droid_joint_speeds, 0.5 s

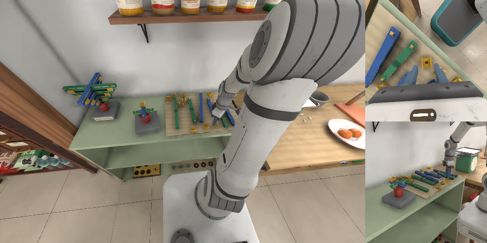R joints 16 10 131 1 39 -63, 417 -102 58, 1 1 -100, -72 69 0, 42. Torso joints 385. Base. Camera -1 142 610, 62 -7 -78, -11 -99 0

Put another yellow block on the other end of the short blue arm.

[-0.01, 0.08, 0.03, 0.00, -0.10, 0.01, 0.62, 0.000, 0.000, 0.000, 0.000]
